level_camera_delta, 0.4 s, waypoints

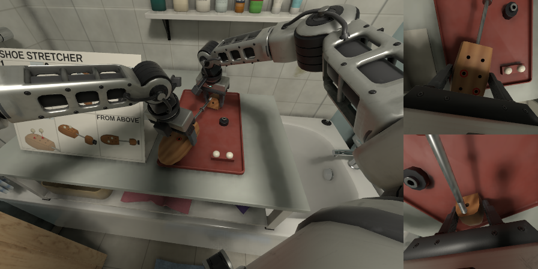R 51 393 566, 12 96 24, -89 0 45, 54. L -64 354 335, 14 96 26, 89 0 -46, 81. Base. Head -26 46. Camera 426, 0 72 69, 100 0 0

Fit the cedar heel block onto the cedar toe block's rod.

R500504500499500501517 L500500501500500500490 B500500500 E500500
